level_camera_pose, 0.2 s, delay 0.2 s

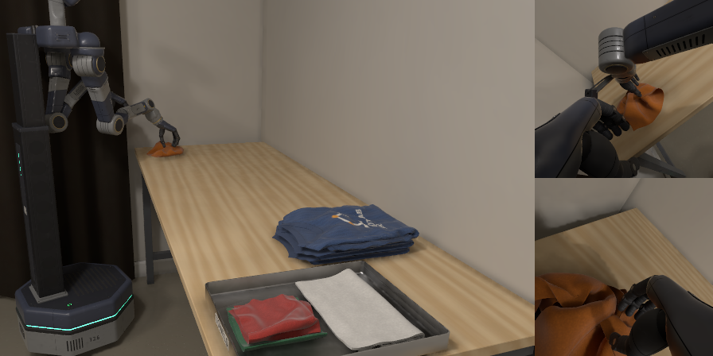R -504 525 2465, 1 100 0, 87 -1 48, 32, tips 15 23 125, 21 70 125, 4 70 125, -13 70 122, -28 73 109. L -738 384 2429, 7 100 2, -97 7 -25, 40, tips 15 -19 124, 21 -75 126, 4 -74 125, -13 -75 121, -27 -76 110. Base. Camera 577, 1 27 96, 100 -2 0
R374631866501600500587499548032t500500500i500500500m500500500r500500500l500500500 L315596857507600502403507475040t500500500i500500500m500500500r500500500l500500500 B500500500

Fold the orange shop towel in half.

R374634866501600500587499548032i500500501 Lt500500501m500500501
